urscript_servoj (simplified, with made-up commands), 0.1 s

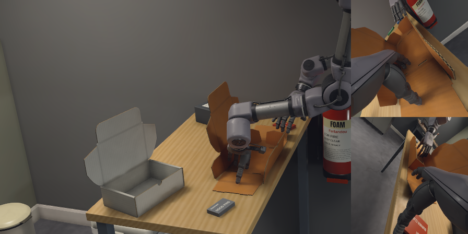R joints -33 15 110 50 -51 -77, 235 -251 886, 16 -3 -99, 46 89 5, 96, tips 15 -31 111, 28 123 112, 5 124 113, -18 124 110, -43 118 90. L joints 3 -6 78 34 -76 -104, 404 119 866, 19 -3 -98, 6 100 -2, 92, tips 13 7 124, 25 -101 125, 5 -98 125, -16 -100 122, -38 -96 106. Torso joints 689. Base. Camera 166 1709 1665, 26 -91 -34, -97 -23 -11
right: servoj([-0.5846, 0.2691, 1.9127, 0.8739, -0.8974, -1.3477])
right: rq_move(0)
right: set_thumb([0.015, -0.031, 0.111])
right: set_index([0.028, 0.123, 0.112])
right: set_middle([0.005, 0.124, 0.113])
right: set_ring([-0.018, 0.124, 0.110])
right: set_little([-0.043, 0.118, 0.090])
left: servoj([0.0588, -0.0986, 1.3649, 0.6016, -1.3279, -1.8096])
left: rq_move(11)
left: set_thumb([0.013, 0.007, 0.124])
left: set_index([0.025, -0.101, 0.125])
left: set_middle([0.005, -0.098, 0.125])
left: set_ring([-0.016, -0.100, 0.122])
left: set_little([-0.038, -0.096, 0.106])
set_torso([0.689])
set_base([0.000, 0.000, 0.0000])

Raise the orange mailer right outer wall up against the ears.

right: servoj([-0.5303, 0.3938, 1.8963, 0.9077, -0.9096, -1.2719])
right: set_index([0.027, 0.124, 0.113])
right: set_ring([-0.018, 0.125, 0.110])
right: set_little([-0.043, 0.118, 0.091])
left: servoj([0.0591, -0.1005, 1.3213, 0.5971, -1.2953, -1.8328])
left: rq_move(51)
left: set_thumb([0.015, 0.004, 0.125])
left: set_index([0.025, -0.098, 0.126])
left: set_little([-0.038, -0.097, 0.105])
set_torso([0.688])
set_base([0.000, 0.000, 0.0001])
